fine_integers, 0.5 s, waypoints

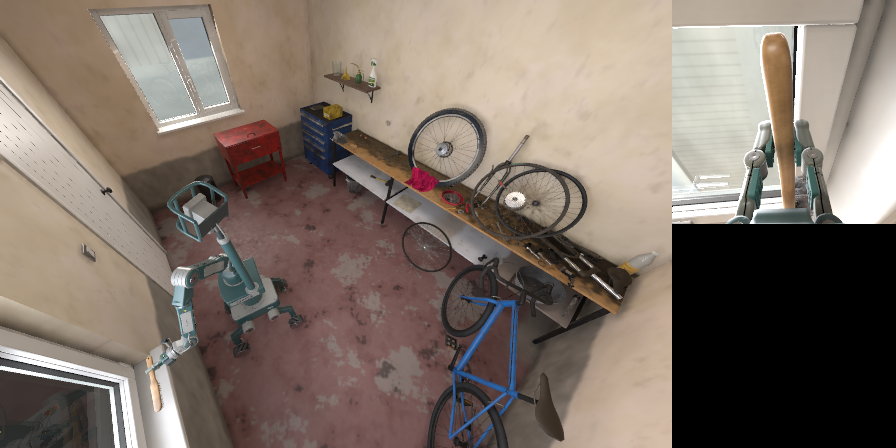R 486 434 959, 96 28 -8, -6 -6 -100, 12. Base. Camera -218 1062 2279, -33 -59 -74, -88 48 0
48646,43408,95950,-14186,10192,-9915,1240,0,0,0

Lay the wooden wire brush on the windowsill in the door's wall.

52987,44452,89290,-14232,9927,-9669,1,0,-3,0
